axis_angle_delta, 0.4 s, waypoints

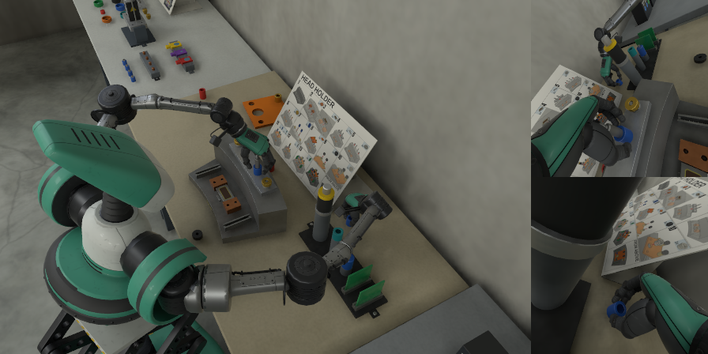R 676 -313 27, -1 0 -100, 58 82 0, 18, tips 15 31 124, 24 62 125, 6 66 125, -10 42 56, -22 42 51. L 547 -24 163, 2 -2 -100, -42 91 -3, 36, tips 15 -21 124, 24 -72 125, 6 -72 125, -10 -41 62, -21 -40 56. Base. Camera -130 -701 1168, 49 46 -74, 68 -73 -1

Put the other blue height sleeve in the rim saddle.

right position: -0.2 1.1 9.4; rotation: 0.02 -0.11 -0.99 1.0; gripper: 0.3; thumb: 0.1 2.3 -0.8; index: -0.2 -1.0 -0.3; middle: 0.0 -1.3 -0.5; ring: 0.0 0.0 0.0; little: 0.0 0.0 0.0
left position: 0.0 1.2 8.7; gripper: 3.6; thumb: 0.0 0.0 0.0; index: 0.0 0.0 0.0; middle: 0.0 0.0 0.0; ring: 0.0 0.0 0.3; little: 0.0 0.0 0.3
base: 0.0 0.0 0.0
